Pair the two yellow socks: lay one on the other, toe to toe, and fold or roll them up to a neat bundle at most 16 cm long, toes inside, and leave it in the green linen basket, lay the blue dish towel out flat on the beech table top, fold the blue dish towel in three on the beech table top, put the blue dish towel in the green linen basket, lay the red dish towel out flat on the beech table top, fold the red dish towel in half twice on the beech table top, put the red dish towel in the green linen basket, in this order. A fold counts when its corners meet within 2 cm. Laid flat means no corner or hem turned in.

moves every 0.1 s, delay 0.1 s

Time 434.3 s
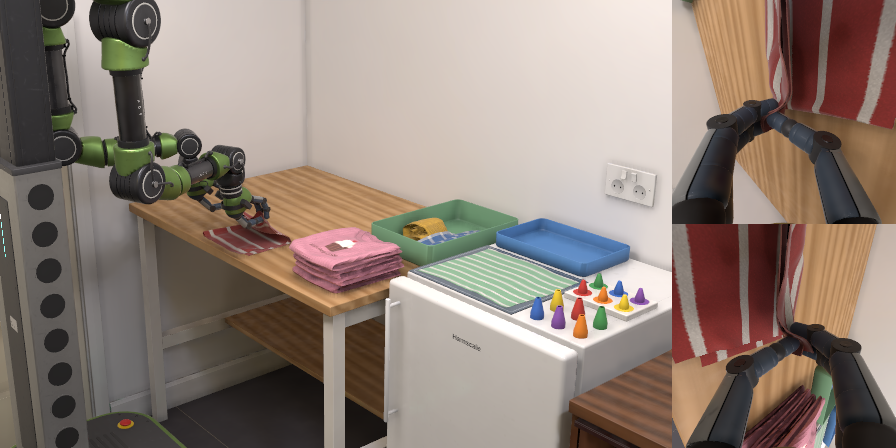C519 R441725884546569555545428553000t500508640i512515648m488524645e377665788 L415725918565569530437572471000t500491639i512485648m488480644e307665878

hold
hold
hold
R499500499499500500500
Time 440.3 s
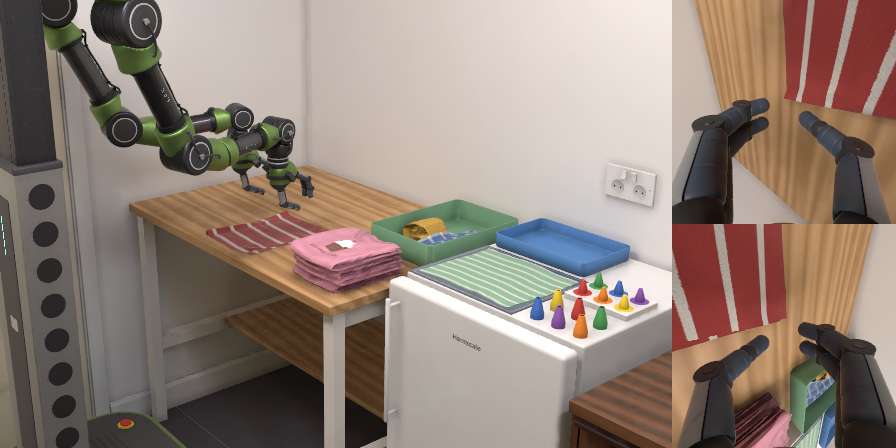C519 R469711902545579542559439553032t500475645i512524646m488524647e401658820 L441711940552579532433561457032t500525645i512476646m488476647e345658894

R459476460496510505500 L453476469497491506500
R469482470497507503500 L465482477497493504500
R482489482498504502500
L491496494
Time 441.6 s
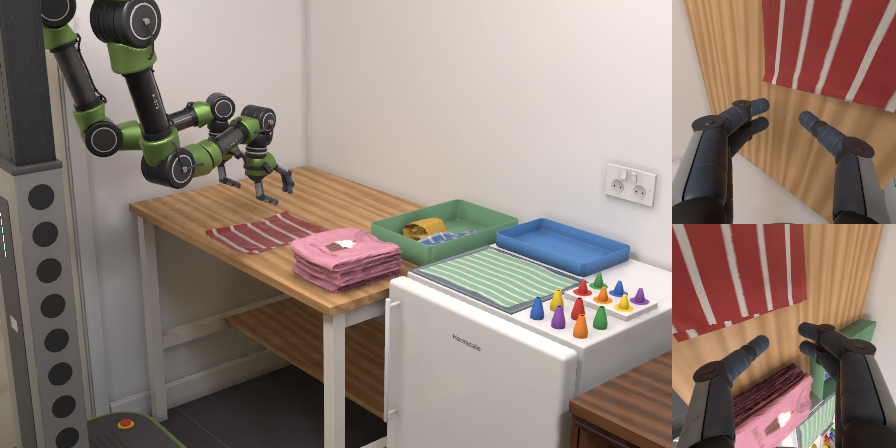C519 R458705891545583534566444550032t500475645i512524646m488524647e394661812 L428704931544583534434556450032t500525645i512476646m488476647e336661889

hold
R488510482499494501500 L515506496502506496500
R477522466498487501500 L530514493504511492500
R470532457498483502500 L543521487506515490500
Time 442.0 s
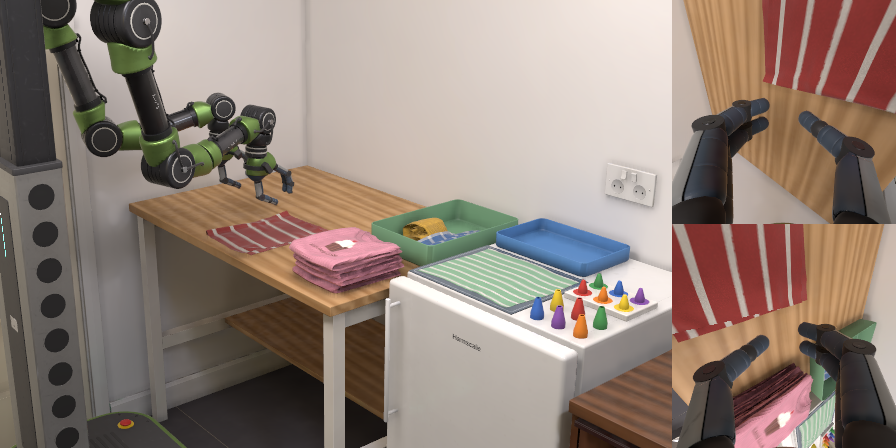C519 R457706889543583535565444552032t500475645i512524646m488524647e392662808 L431706931547582534434558452032t500525645i512476646m488476647e337661889

R470535459498483502500 L548524481507516489500
R475533470 L549527473506515490500
R480531481499494501500 L548531465505513491500
R484530490 L548533460503511491500
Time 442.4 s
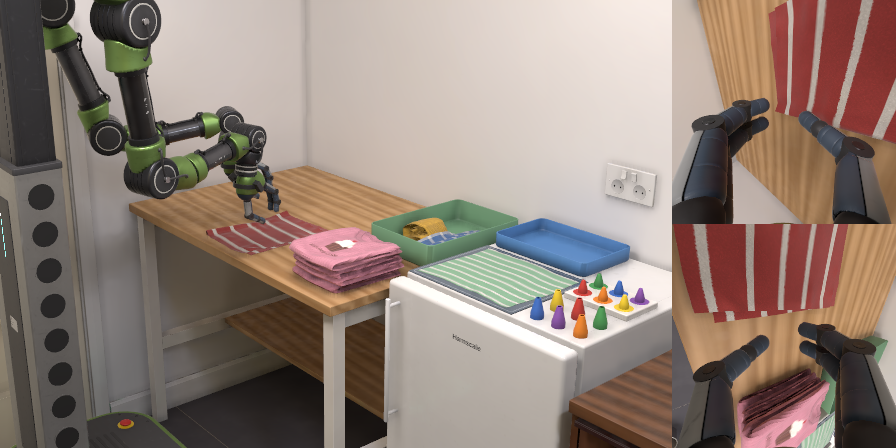C519 R448717877536584540556447563032t500475645i512524646m488524647e384664798 L446713925561574530434568467032t500525645i512476646m488476647e342660888

R486529494 L546534458503510492500
R487529496 L546534456503510492500
R487528497 L543531458503510493500
R491520498 L531522468
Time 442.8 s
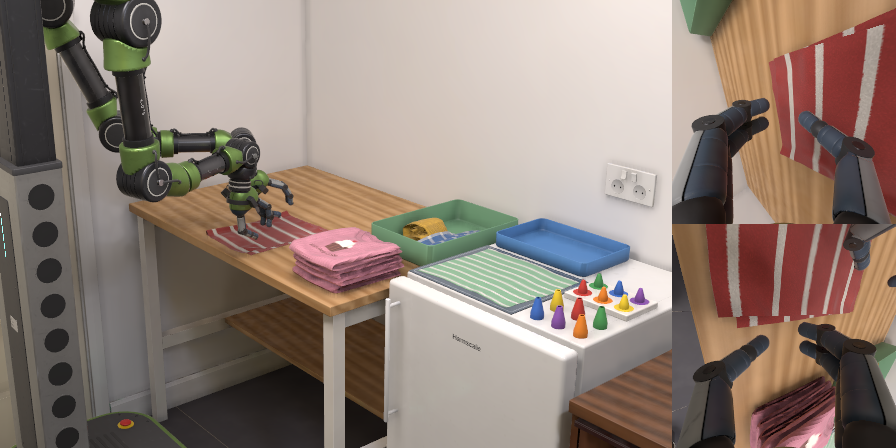C519 R443727875535585540556447564032t500475645i512524646m488524647e382665795 L462725912570567525437574477032t500525645i512476646m488476647e352656886

R494511498 L517512481500504497500
hold
hold
hold
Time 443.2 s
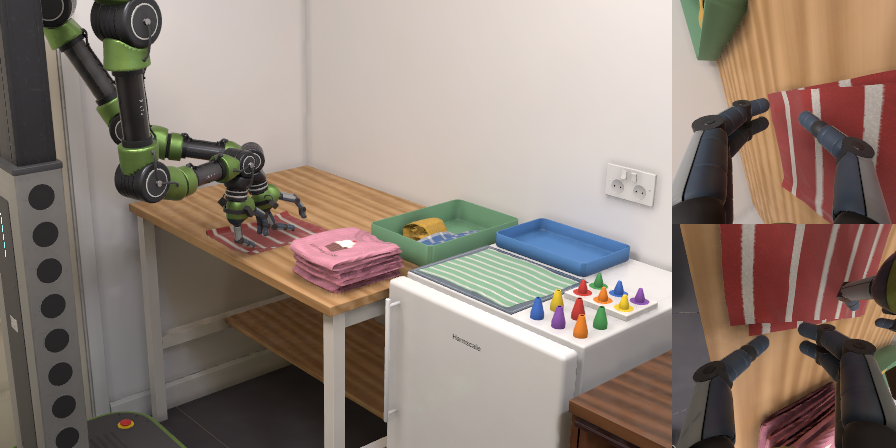C519 R442731875535585540556447564032t500475645i512524646m488524647e381665794 L468729905573564523439577481032t500525645i512476646m488476647e356654885

R499499500
hold
R500499500
R500499501
hold
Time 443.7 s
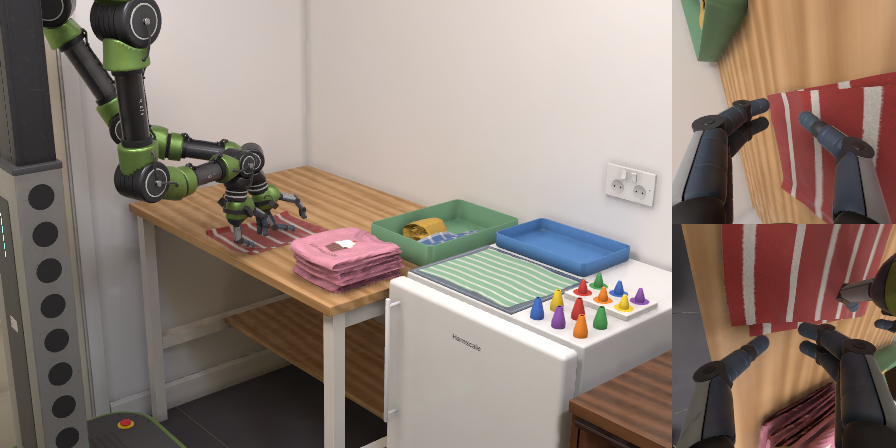C519 R442731875535585540556447564032t500475645i512524646m488524647e381665794 L468729905573564522439576481032t500525645i512476646m488476647e356654885

hold
hold
R499505500 L498504500
R499510500 L498509501501500500500
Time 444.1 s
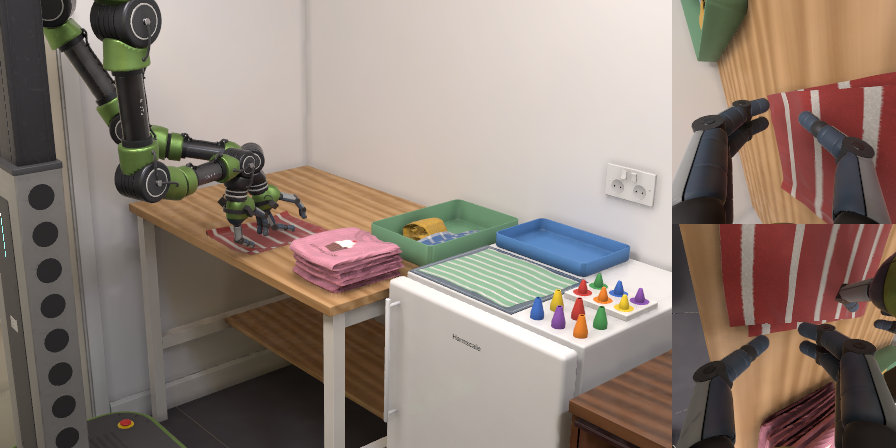C519 R442731875535585540556447564032t500475645i512524646m488524647e382665795 L468730905573564522438576481032t500525645i512476646m488476647e356654885

R498514500500499499500 L499513501
R498514500 L499514501
R498510500 L499510500
hold
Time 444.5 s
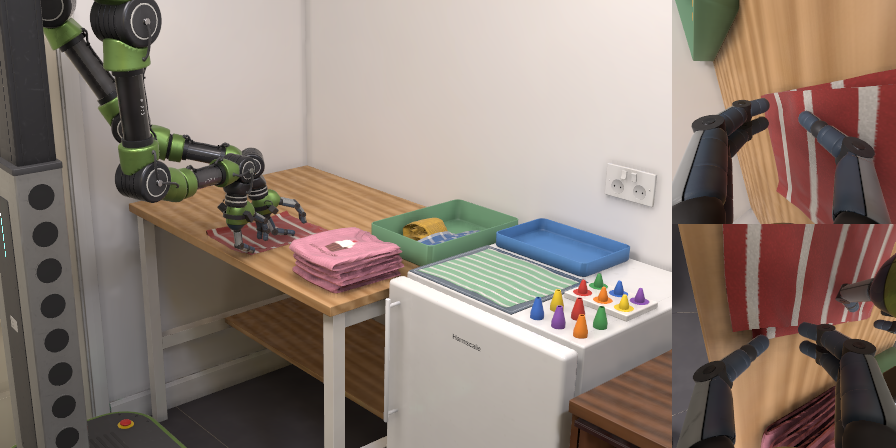C519 R442735875535585540555447564032t500475645i512524646m488524647e382665795 L468734906573564523438577481032t500525645i512476646m488476647e358653885

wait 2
R499501500
Rt500498501
L499500500
R499501500t500497501 L499502500
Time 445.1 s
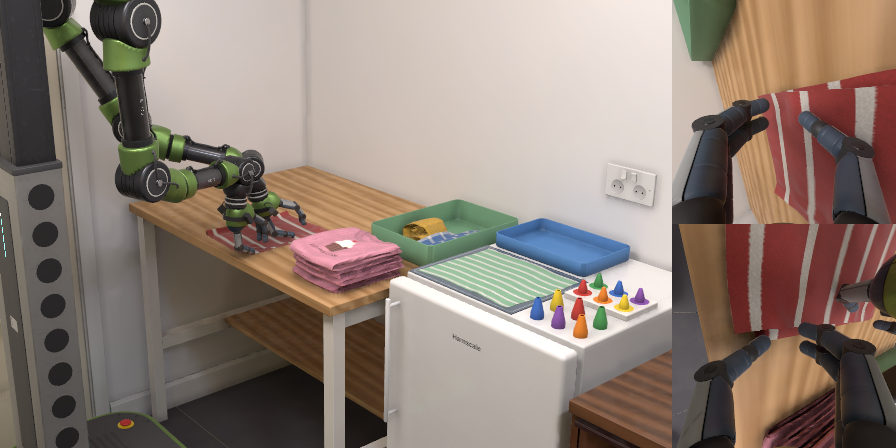C519 R442736875535585540555447565030t500477645i512524646m488524647e382665795 L468734906573564523438577481032t500525645i512476646m488476647e358653885

hold
Rt500496502
L499501500
Rt500495502
Lt500502501
hold
